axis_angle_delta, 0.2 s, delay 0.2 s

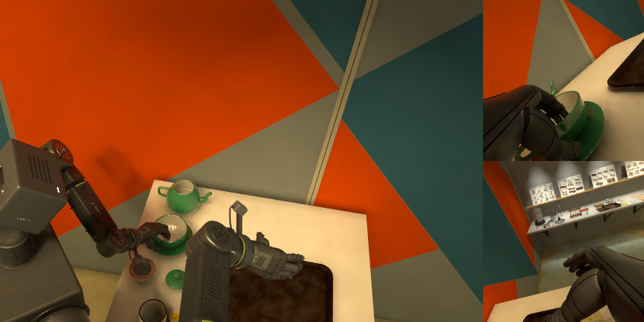R 516 -225 1240, 69 40 -60, 43 -90 -10, 81, tips 13 -10 103, 18 89 104, 3 90 105, -11 90 102, -24 88 86. L 469 217 763, 45 -6 -89, -85 -32 -41, 34, tips 13 -16 104, 17 -62 105, 4 -62 105, -10 -62 102, -23 -65 91. Base. Camera 23 -654 2092, 46 56 -69, 83 -55 11

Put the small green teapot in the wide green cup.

right rotation: -0.25 -0.97 0.03 0.1
left position: 0.6 0.4 3.5; rotation: 0.77 -0.63 -0.10 0.2; gripper: 3.2; thumb: 0.0 -0.2 0.0; index: 0.0 0.1 0.0; middle: 0.0 0.1 0.0; ring: 0.0 0.1 0.0; little: 0.0 0.2 0.0
base: 0.0 0.0 0.0
